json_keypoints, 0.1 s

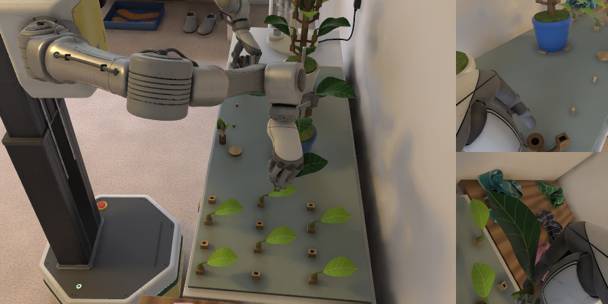R 596 -377 219, -28 -7 -96, 25 -97 -1, 0, tips 17 39 134, 18 61 136, 7 48 69, -11 46 60. L 515 286 72, -30 -36 -89, -77 64 0, 23, tips 14 -23 134, 17 -78 136, 7 -47 80, -11 -43 71. Base. Camera 509 -1104 998, -2 73 -68, 100 2 -1
{"right": {"points": [629.8, -368.5, 333.8, 593.9, -366.9, 218.8, 599.0, -386.3, 218.7], "thumb": [16.6, 38.5, 133.5], "index": [18.1, 60.6, 135.6], "middle": [7.1, 48.5, 68.6], "ring": [-10.6, 45.5, 60.2]}, "left": {"points": [550.3, 328.9, 178.7, 498.1, 299.9, 72.3, 531.2, 272.3, 72.4], "thumb": [14.0, -23.1, 134.4], "index": [16.7, -78.2, 135.9], "middle": [6.5, -46.7, 79.9], "ring": [-10.9, -43.2, 70.9]}, "base": [0.0, 0.0, 0.000]}

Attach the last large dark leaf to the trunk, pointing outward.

{"right": {"points": [651.2, -314.4, 370.7, 616.2, -315.7, 255.5, 623.2, -334.4, 255.3], "thumb": [17.2, 46.6, 131.7], "index": [19.2, 51.8, 132.6], "middle": [7.1, 47.9, 68.8], "ring": [-10.6, 45.2, 60.9]}, "left": {"points": [550.4, 328.8, 178.9, 498.3, 299.8, 72.5, 531.3, 272.2, 72.6], "thumb": [13.6, -22.7, 134.4], "index": [16.6, -77.8, 135.9], "middle": [6.6, -46.8, 79.8], "ring": [-11.3, -43.1, 70.5]}, "base": [0.0, 0.1, 0.000]}
